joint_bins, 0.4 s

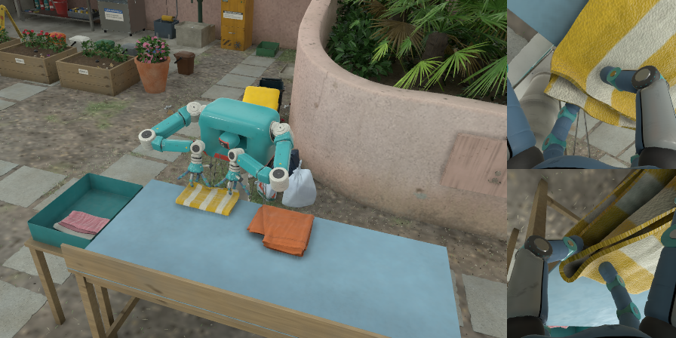R joints 65 42 -73 136 54 -96 100, 336 -119 833, 28 3 -96, 96 7 28, 26, tips 0 -20 123, 93 0 112, 0 20 123, -97 0 108. L joints 69 34 -76 136 59 -101 -64, 304 100 835, 23 1 -97, 97 8 23, 27, tips 0 20 123, 96 0 108, 0 -20 123, -94 0 110. Torso joints 389. Base. Camera 1855 844 2095, -78 -31 -54, -40 91 5

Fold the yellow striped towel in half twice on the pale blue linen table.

128 128 132 128 141 127 127 52 128 128 128 128 128 128 128 128 128 128 128 128 127 128 133 128 140 130 128 54 128 128 128 128 128 128 128 128 128 128 128 128 128 128 128 128
